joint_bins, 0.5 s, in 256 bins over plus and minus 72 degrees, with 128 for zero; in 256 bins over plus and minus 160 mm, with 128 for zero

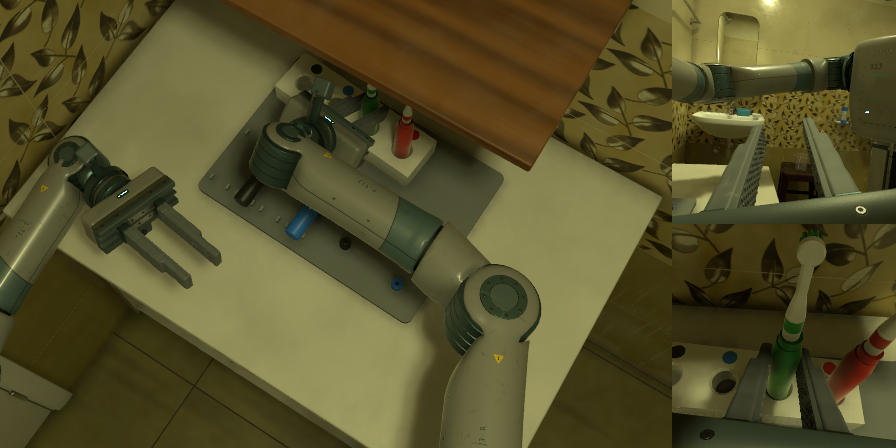R joints 77 16 -81 73 25 -95 -88, 857 -195 927, 60 -50 -63, -64 -77 0, 26. L joints 58 22 -54 62 -24 102 -70, 569 45 1032, -66 -73 21, -69 69 24, 40. Torso joints 664. Base. Camera 234 -137 2109, 34 0 -94, -1 -100 0

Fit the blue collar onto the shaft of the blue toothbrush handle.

128 128 128 128 128 128 128 79 128 128 128 128 128 128 128 79 128 128 128 128
